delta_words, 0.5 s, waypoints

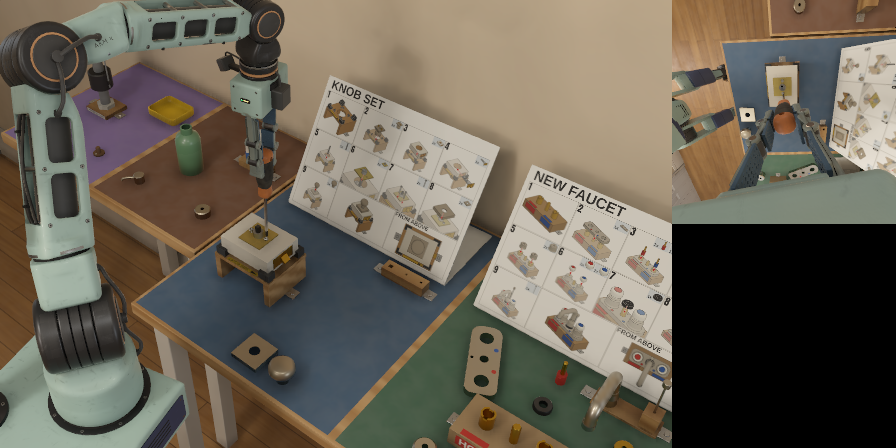R -123 861 1143, -2 100 0, 43 1 90, 31. Base. Camera 1963, 1 66 75, 100 -1 0

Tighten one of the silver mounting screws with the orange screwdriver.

R left 4 near 1 tipaway 1 ccw 49 close 31
